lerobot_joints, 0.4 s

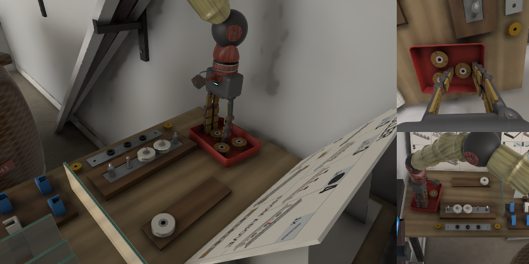R joints -32 40 29 67 0 43 -28, 613 370 27, 0 0 -100, -88 48 0, 52. Torso joints 262. Camera 790 -201 418, -32 76 -56, 91 42 5
{"j1.pos": -32.5, "j2.pos": 40.4, "j3.pos": 29.3, "j4.pos": 66.8, "j5.pos": -0.3, "j6.pos": 43.2, "j7.pos": -28.5, "grip.pos": 39, "t1.pos": 261.7}

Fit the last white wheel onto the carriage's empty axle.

{"j1.pos": -32.5, "j2.pos": 39.5, "j3.pos": 29.2, "j4.pos": 67.4, "j5.pos": -0.3, "j6.pos": 43.6, "j7.pos": -28.5, "grip.pos": 39, "t1.pos": 261.7}
